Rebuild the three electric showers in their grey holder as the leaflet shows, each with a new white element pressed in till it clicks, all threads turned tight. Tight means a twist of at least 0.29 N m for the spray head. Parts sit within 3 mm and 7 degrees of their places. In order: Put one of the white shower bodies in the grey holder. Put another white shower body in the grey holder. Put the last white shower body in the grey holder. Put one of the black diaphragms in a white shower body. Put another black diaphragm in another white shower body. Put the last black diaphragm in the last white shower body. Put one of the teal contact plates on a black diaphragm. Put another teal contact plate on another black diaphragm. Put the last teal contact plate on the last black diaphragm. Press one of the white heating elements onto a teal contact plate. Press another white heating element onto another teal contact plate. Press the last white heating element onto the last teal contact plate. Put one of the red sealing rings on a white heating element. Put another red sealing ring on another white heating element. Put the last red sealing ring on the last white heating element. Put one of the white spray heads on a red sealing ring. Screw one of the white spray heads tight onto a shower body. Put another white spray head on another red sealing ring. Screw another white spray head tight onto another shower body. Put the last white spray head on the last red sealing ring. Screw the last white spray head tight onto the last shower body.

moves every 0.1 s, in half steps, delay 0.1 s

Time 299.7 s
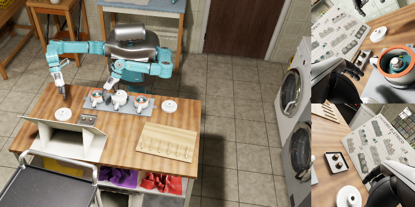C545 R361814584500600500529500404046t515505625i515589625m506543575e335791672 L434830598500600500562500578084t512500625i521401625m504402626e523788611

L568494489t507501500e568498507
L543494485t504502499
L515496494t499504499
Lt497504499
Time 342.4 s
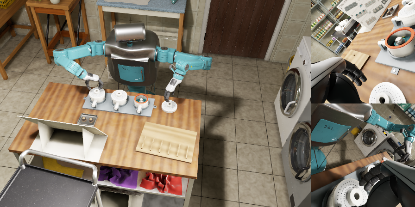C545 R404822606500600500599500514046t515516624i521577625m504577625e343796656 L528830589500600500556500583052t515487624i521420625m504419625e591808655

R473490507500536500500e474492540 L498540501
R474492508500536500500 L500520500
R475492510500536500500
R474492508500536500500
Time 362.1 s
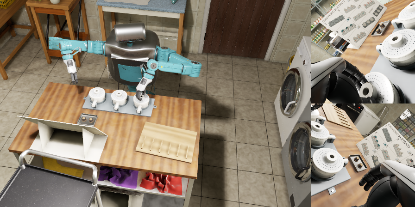C545 R373814615500600500528500404046t515516624i521577625m504577625e328797691 L482830592500600499559501581027t516475624i521431626m504433625e567798625

L500508500500554500500e512516506
L501508502500554500500e507518503
L501508502502554499500e501516497
L500508500502554499500
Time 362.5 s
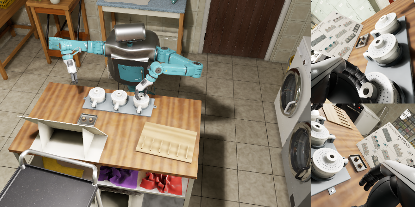C545 R373814615500600500528500404046t515516624i521577625m504577625e328797691 L482830592499600499587501549027t514474624i523432626m504433625e570802626

L498508501502554499500t504469489i497522492
L499508503502554499500
L501508502502554499500
L500508500501554497500
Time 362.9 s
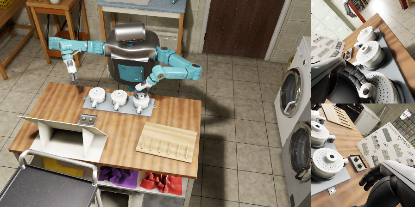C545 R373814615500600500528500404046t515516624i521577625m504577625e328797691 L482830592499600500599501512027t515475624i521431626m504433625e566805623

L500508500501554497500
L501508502502554499500t503468488i499524492m501510496
L501508502502554499500
L499508503501554497500e462502477
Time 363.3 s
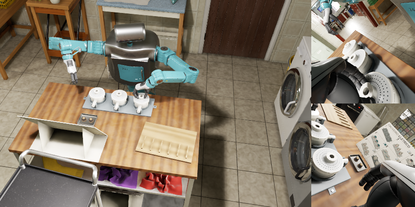C545 R373814615500600500528500404046t515516624i521577625m504577625e328797691 L482830592499600500596501474027t515475624i520431626m504433625e560807618

L499508503501554497500e461498479
L500508500501556497500t503467487e456500479
L500508500502556499500
L501508502502554499500t502466487i500525491
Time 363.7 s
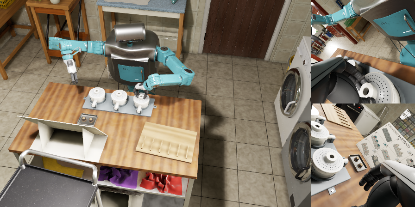C545 R373814615500600500528500404046t515516624i521577625m504577625e328797691 L482830592499600500579500439027t516475624i520431626m504434624e551806613

L501508502501550497500
L499508503499534498500
L500500500500500500500t498466487
hold
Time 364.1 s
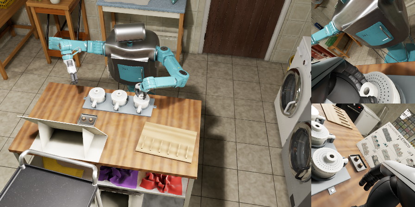C545 R373814615500600500528500404046t515516624i521577625m504577625e328797691 L482830592499600500560500420027t520475624i520431626m504435624e545807611

hold
hold
hold
L500502500500504500500t497467487
L501502502500518500500
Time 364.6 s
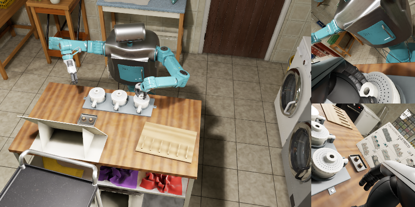C545 R373814615500600500528500404046t515516624i521577625m504577625e328797691 L482830592499600500564501423027t519475624i520431626m504434624e546807611

L501504502500532500500t496467488
L501504502500526500500
Lt494468488i500524492m501508497
L503504501
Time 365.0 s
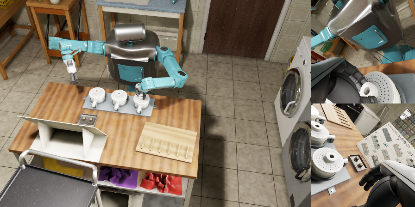C545 R373814615500600500528500404046t515516624i521577625m504577625e328797691 L482830592499600500552501415027t520475624i520431626m504435624e542807610

hold
L503504501502502499500
L503502501501488497500t492469488
L501500502501476497500t494476493i500518495m501506498
L501498502499482498500t498492498i500506499m500502499
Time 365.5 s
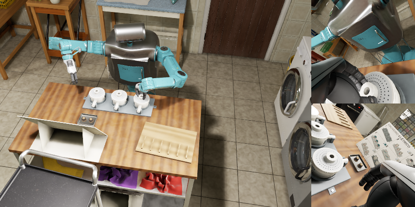C545 R373814615500600500528500404046t515516624i521577625m504577625e328797691 L482830592500600500557500418027t518475624i520431626m504434624e544807611

L500498500500494500500t502500500i500499500m500500499
Lt503501500i500498500m500499500
Lt502501500m500499500
Lt501502500i499498500m500498500
